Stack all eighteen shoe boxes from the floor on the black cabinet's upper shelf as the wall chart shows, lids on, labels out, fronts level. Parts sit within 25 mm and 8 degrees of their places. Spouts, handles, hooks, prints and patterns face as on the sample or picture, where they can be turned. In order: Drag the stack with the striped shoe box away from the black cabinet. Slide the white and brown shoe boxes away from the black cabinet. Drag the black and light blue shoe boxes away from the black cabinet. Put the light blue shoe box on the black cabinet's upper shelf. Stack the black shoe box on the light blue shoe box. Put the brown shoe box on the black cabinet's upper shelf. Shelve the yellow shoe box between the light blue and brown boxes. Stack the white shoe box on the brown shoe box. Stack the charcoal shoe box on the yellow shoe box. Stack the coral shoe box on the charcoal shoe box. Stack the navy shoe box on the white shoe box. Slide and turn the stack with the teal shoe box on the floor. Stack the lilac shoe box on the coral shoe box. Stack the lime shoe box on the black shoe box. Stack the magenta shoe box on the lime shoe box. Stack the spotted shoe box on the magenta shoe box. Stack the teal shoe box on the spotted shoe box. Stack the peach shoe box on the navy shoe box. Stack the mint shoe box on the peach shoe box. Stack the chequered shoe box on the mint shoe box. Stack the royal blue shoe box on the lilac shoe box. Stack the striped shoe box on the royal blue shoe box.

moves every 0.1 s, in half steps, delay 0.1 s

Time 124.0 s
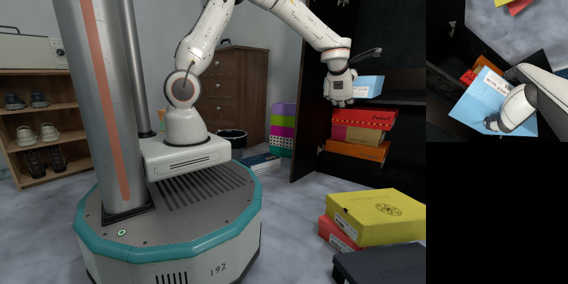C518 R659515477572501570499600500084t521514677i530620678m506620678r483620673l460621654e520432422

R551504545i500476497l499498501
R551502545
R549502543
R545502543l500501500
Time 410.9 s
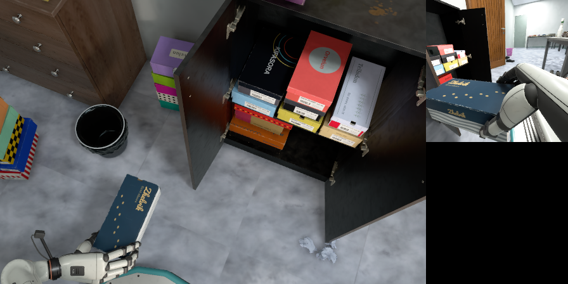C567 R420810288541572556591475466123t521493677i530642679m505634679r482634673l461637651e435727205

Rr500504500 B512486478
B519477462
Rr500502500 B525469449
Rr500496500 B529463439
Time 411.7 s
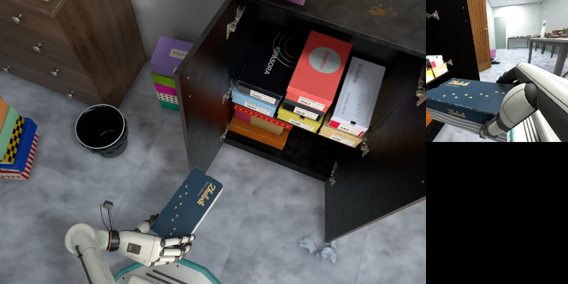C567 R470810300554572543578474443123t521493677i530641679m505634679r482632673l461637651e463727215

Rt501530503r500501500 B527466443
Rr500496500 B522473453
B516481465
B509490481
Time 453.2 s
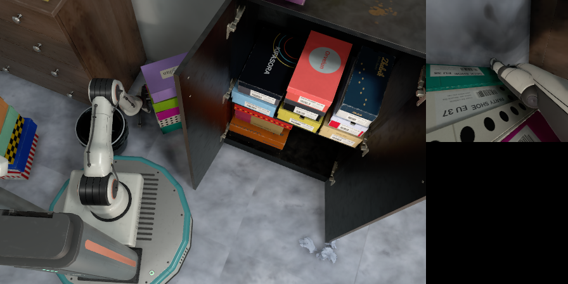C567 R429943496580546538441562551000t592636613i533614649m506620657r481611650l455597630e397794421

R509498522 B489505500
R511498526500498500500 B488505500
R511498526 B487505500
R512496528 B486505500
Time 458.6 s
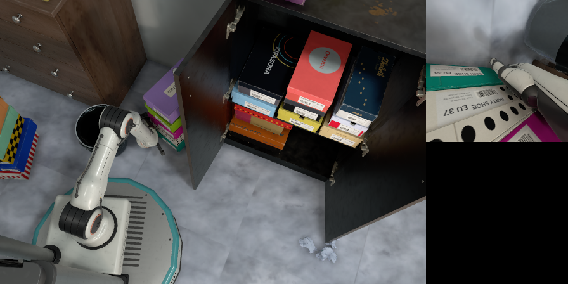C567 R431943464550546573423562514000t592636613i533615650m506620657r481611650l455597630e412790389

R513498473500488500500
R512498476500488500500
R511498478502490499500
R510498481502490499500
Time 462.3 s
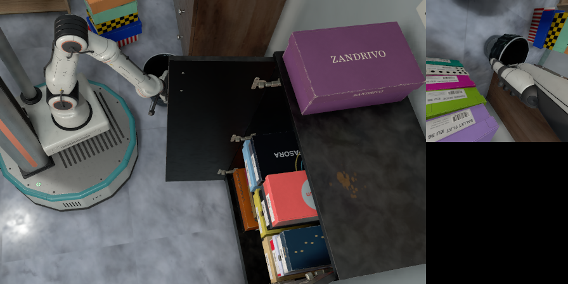C565 R517901489588546512459562567000t592636613i532614649m506620657r481611650l455597630e418761454

Rt514485508i500509504m500503501r500501501
Rt526438531i500530508m500520503r500512504l501505503
Rt504388548i498551504m500541499r500527505l501527511
Rt451359539i497549496m499547494r501554499l502556506
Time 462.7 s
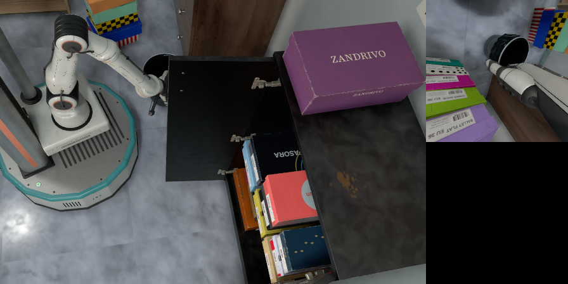C565 R517901489588546512459562567000t607615626i532627655m506627659r481615652l455599631e419761454

Rt408375505i498537489m499540489r501551494l501566488
Rt428430491i499519492m500524491r501534491l501549476
Rt463468482m500512495r500519491l499523480
Rt490491491r500512494l500508490
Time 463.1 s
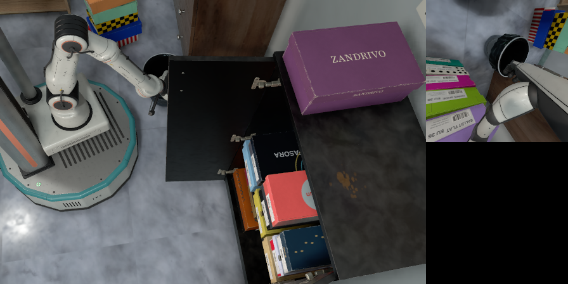C565 R517901489588546512459562567136t532456658i530683648m506681650r482674649l456672625e419761454

Rr500507496
Rt500498497
Rt497500498
Rt499500499 B493499493
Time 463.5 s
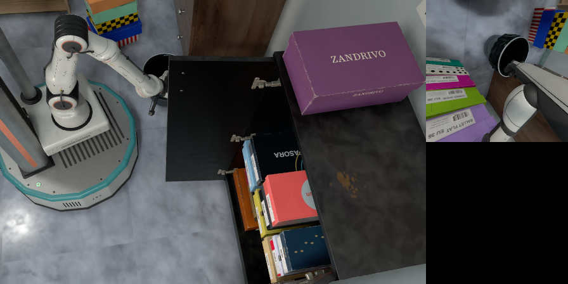C565 R517901489588546512459562567136t522447650i530685647m506685649r482686643l456679617e419761454

B480496480
B464494466
B453492457
B449492453
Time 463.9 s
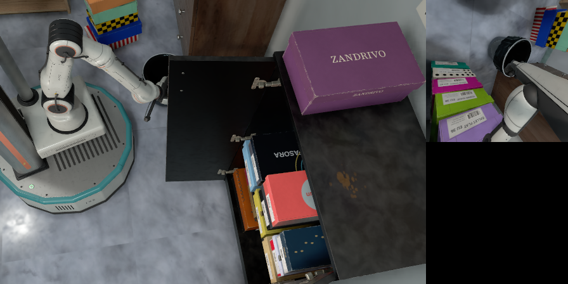C565 R513901476588546506463562569136t521447649i530685647m506685649r482686643l456679617e413761446

B452493454
B462494463
B477496477
hold
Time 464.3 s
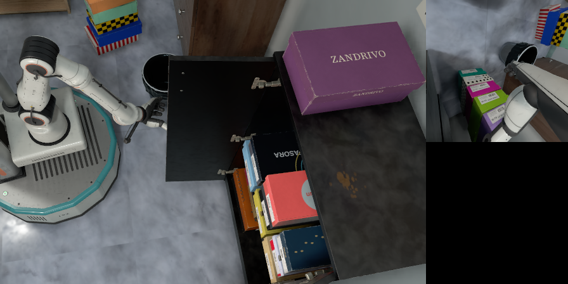C565 R500900446589546495472562574136t521447649i530685647m506685649r482686643l456679617e397761430

R502500502498502500500
hold
hold
hold
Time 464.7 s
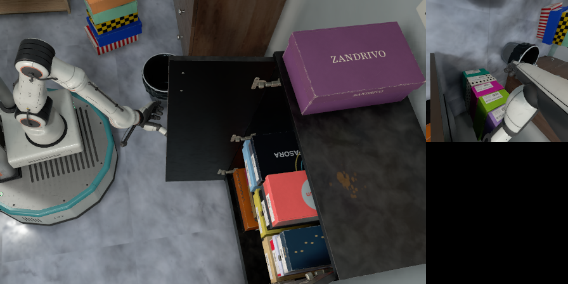C565 R499901443589546493473562574136t521447649i530685647m506685649r482686643l456679617e395761428

R501498508506502499500t500505503i500495505m500495505r500496505l502495506
R504498518512504501500t500510508i500490511m500490511r500490511l503490512
R509496527518508502500t500512511i500488512m500488512r500488512l503488513
R512494535524510501500t500512510i500487511m500488511r500487512l502494506
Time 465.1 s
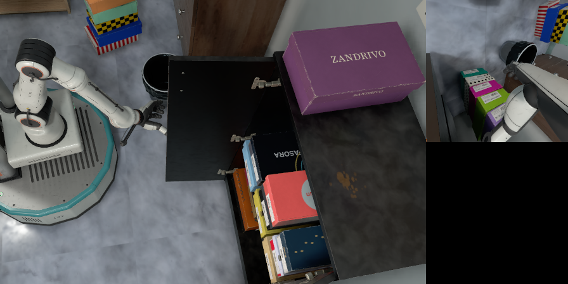C565 R499900445588546494475559577136t521452653i530680653m506680654r482681648l458672625e396762428

R512490541530510501500t500506506i500494505m500494505r500495505l501496504
R515488543532510503500t500502502i500495504m500495504r500495504
R517486543534512502500
R519484542534512500500t500500499
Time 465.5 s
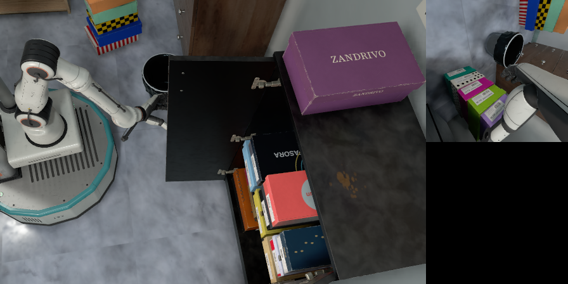C565 R502899453587549496481541589136t521463663i530669663m506669664r482670659l460665632e399763429

R520482540534510500500t500501500
R522480538534510500500
R524484534532510499500
R527490529526508499500
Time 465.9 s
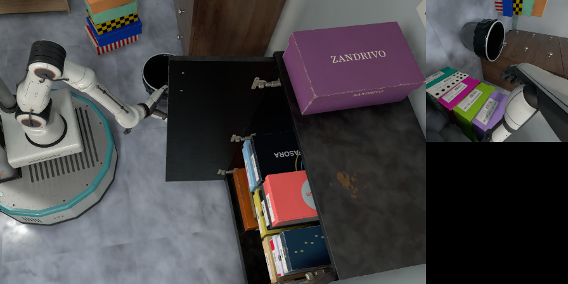C565 R507895462586551500490516598136t521463662i529666665m506667666r482668660l460664633e404764430

R534504521520504498500
R538516514512502499500
R539526506506500499500t500497499m500499500
R538528502502500498500t500507504i500494503m500496501
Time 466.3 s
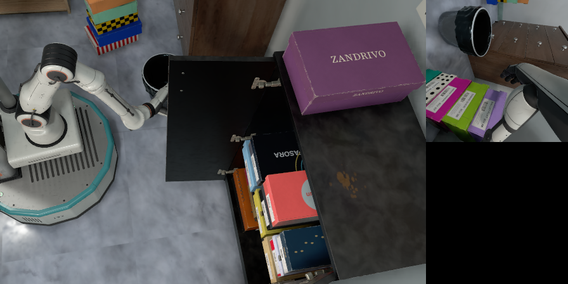C565 R514896468586551503495501600136t521463663i529666665m506667666r482668660l460664633e412768431

R528524501t500501500i501500500m500501500
R520518502t500501500m500502500
Rt500498499i500501500m500501500
R502502500t501510505i499494503m500496501
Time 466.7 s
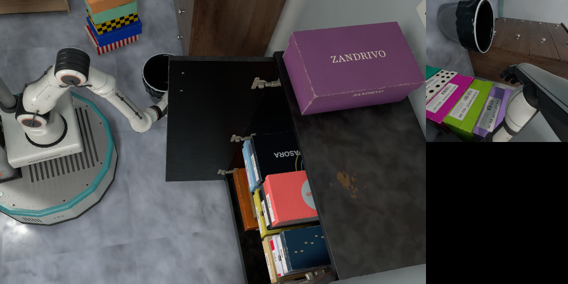C565 R521901468586550504495500600136t521466664i530665665m506667666r482668660l460664633e421774431

Rt500501500i500501500m500500499
Rm500502499
Rt500495497
Rm500501500
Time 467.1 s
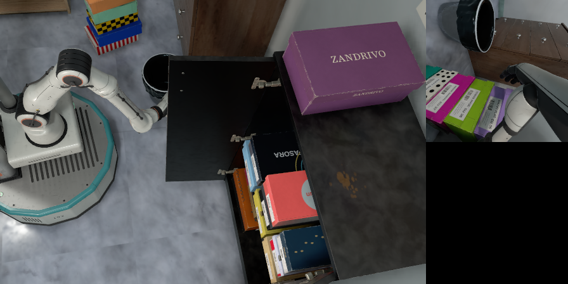C565 R521902468587550504495500600136t522468665i530665666m506666666r482668660l460664633e421774431

R500496498
hold
R500496500
hold
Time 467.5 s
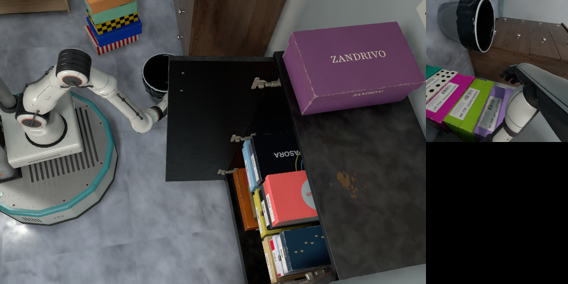C565 R521902468586550504495500600136t521466664i530667665m506667666r482668660l460664633e421774431

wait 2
R508506499502500500500
R518510498
R526508497
R530502499
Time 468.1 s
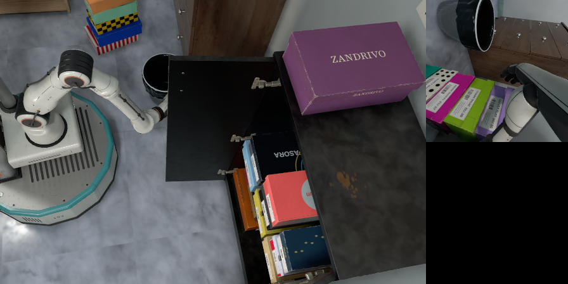C565 R523903468586550504495500600136t521466664i530667665m506667666r482668660l460664633e423775431

R530498501
R530498503
R528496501
R524498501
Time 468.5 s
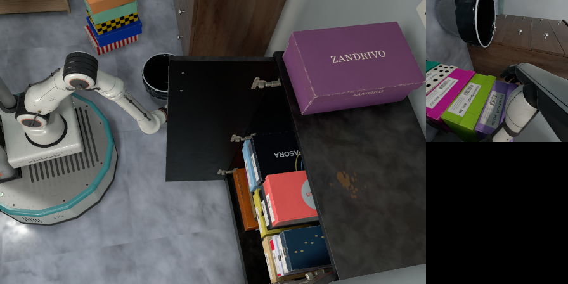C565 R530903468586550504495500600136t521466664i530667665m506667666r482668660l460664633e426778431

R520498500
R518498500t500503502i500497502m500497502r500498502l500496503
R512496501t500505504i500495504m500492506r500492506l500494505
R508498501i500495504m500495504r500494505
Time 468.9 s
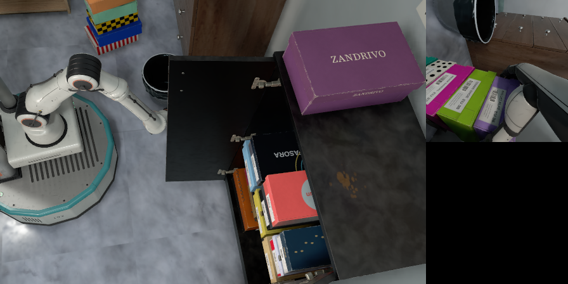C565 R535903468586550504495500600136t521467664i530666666m506667666r482668661l460663634e428780431

Rt500497498i500495504m500495504r500501499l500497503
R502498500i500499501m499500500r500499500l500495504
Rt500511503i500492503m500495501l500496503
R502498500t501528509i499484505m500491502
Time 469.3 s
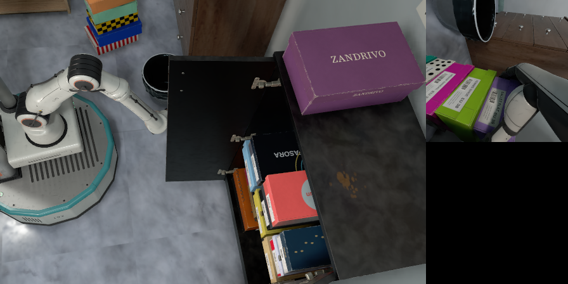C565 R536903469586550504495500600136t522467665i530660670m506660671r482664664l460657639e429780431

R504500500t500499500i500498501m500499501
R508500499t500499500i500499501m500502500l500499501
R510498499t501513504i500490503m500499500r500497501
R512498499t501534508i499482505m500492501r500496501
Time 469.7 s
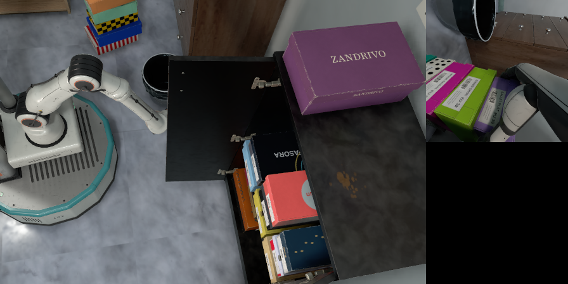C565 R537903469586550504495500600136t521474668i530656672m505657672r482662665l461652642e429780431

R510498501i499483504m500492501
R506498501t501526505i499479506m500492503l500496502
Rt501521504i499485505m500494502r501498501l500495503
Rt500516504i499487505m500496502r501499501
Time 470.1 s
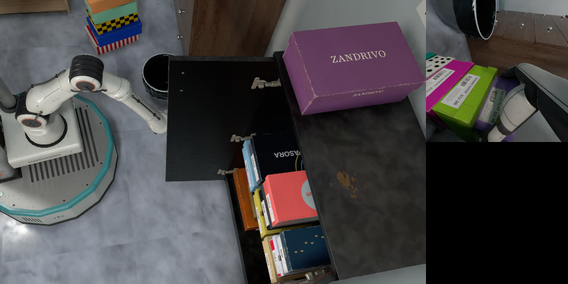C565 R539903469586550504496500600136t521482672i530653673m505653673r482660665l460651643e430781431

Rt500511502i499490504m500498501l501499501
Rt499507501i499491503m500499500
Ri499487504m500498500r500498501l501500500
Rt500520504i499479506m500494501r500496502
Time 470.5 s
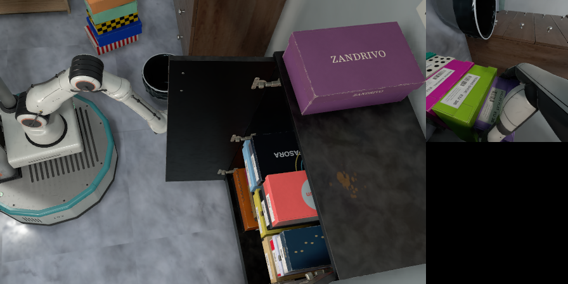C565 R539903469586550504496500600136t522482672i530656673m505654674r482661665l460649645e430781431

Rt500530505i499475507m500491502r500495502
R500500500r500495502
Rt500533505i498475507m500491502r500495502l501499501
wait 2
R500496500
R500488500
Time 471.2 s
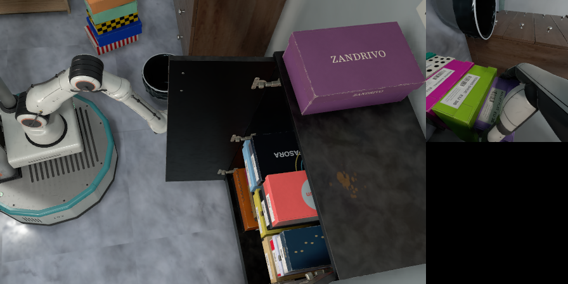C565 R539903469586550504496500600136t521482672i530655673m505652675r482659666l460648645e430781431

R500476500t499531504i498473507l502500500
R500464500
R500452500t495530504i498471507r501495502
R496442500
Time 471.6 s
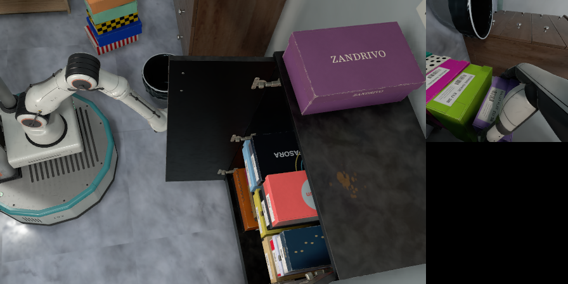C565 R539898469586550504495500600136t524483673i530656673m505653675r481659666l460648645e427779431

R484440498500498498500
R467442493500496498500t494530503r502495502
R446448488500494498500
R430452483502492498500
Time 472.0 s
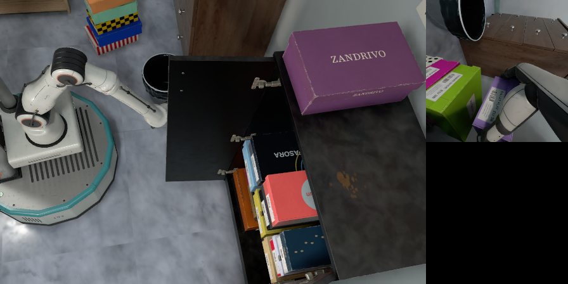C565 R534885468587550506493500600136t524483673i530655673m506653675r481659666l460648645e418772430

R414458481502486496500t493529503m500490502r502494502
R405462476500482496500
R403466474500478496500t492528502i499470507l502499500
R403468474502476498500
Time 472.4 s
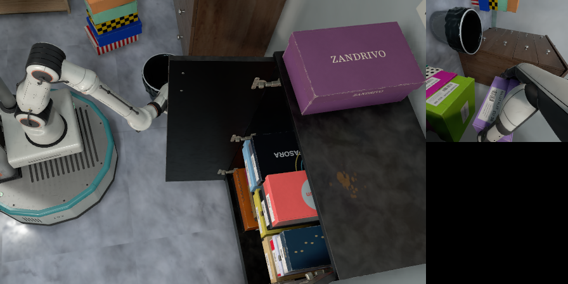C565 R515876464587548516482500598136t523483673i530656673m506653675r482660666l460648645e403764427

R401470472502472498500
R404472470500472498500
R404474468500472498500
R402476468500470498500t492527502r502492503
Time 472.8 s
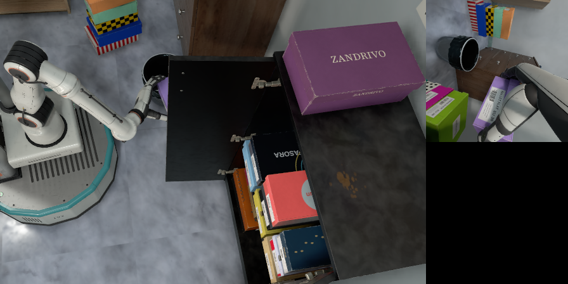C565 R493870459582546534462499592136t523484673i531655673m506654675r482660665l461648645e390760425

R402478466500470500500
R404480464500470500500
R402482464500470500500
R404482464500470500500
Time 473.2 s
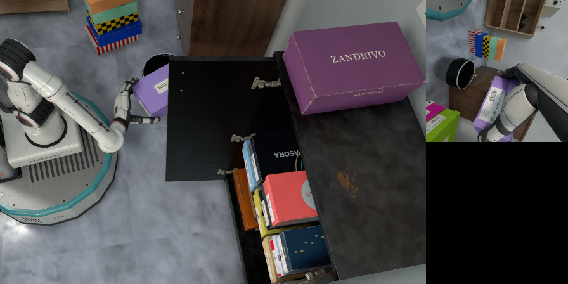C565 R471865452573545552442499581136t522484673i531655673m506654675r482660665l461648645e381759424

R405482462500472500500t492526502i498469507r503492503
R407484461500472498500
R412486463500474500500
R420488464502476500500
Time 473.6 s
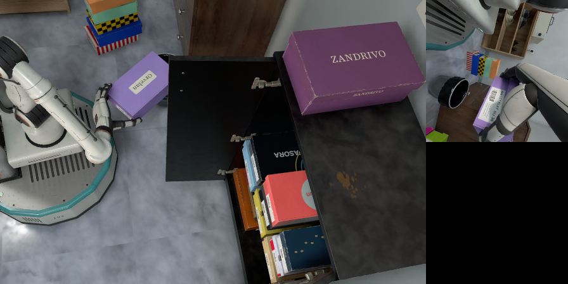C565 R450861445560544566426500567136t522484673i531655673m506654675r482660665l461648645e376758425

R437490472502482500500
R458494482500486500500t492525502r502491504
R479498490
hold
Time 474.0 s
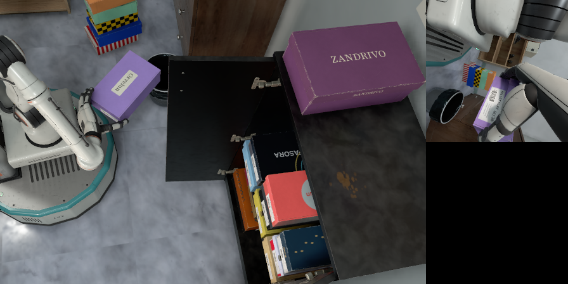C565 R437860440552544573418500558136t522484673i531655673m506654675r482661666l461648645e374758426

R500498500r502489504
hold
B500500499
B493498490
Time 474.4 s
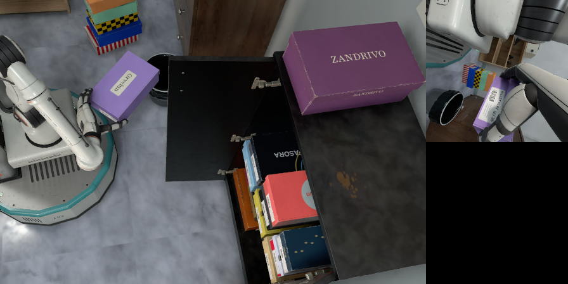C565 R437859439552544573418500558136t522483673i531654673m506653675r482660666l461648645e374758426

R500500500502500500500 B480495475
B465493458
B454491445
Rt493525502i498469507r503489504 B447490437
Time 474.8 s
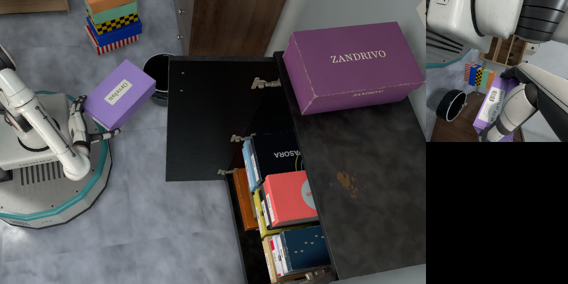C565 R429860427558544568424499565136t522483673i531654673m506653675r482660666l461648645e368758420

B446489435
B450490438
B457492446
B467494459
